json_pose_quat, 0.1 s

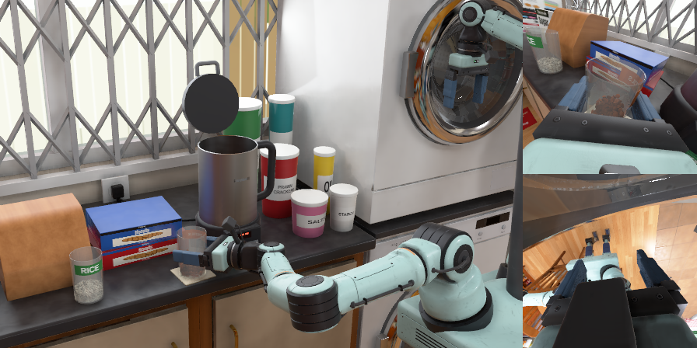R 286 -173 385, 0 0 -100, 0 -100 0, 94. L 413 559 68, 78 61 -11, 62 -79 0, 73. Camera -896 1090 813, 81 -46 -36, -48 -88 2
{"right": {"position": [0.286, -0.173, 0.385], "rotation": [0.000, 1.000, 0.000, 0.000], "gripper": 0.094}, "left": {"position": [0.413, 0.559, 0.068], "rotation": [0.219, -0.704, -0.241, -0.632], "gripper": 0.073}}

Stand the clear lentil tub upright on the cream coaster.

{"left": {"position": [0.412, 0.559, 0.067], "gripper": 0.094}}
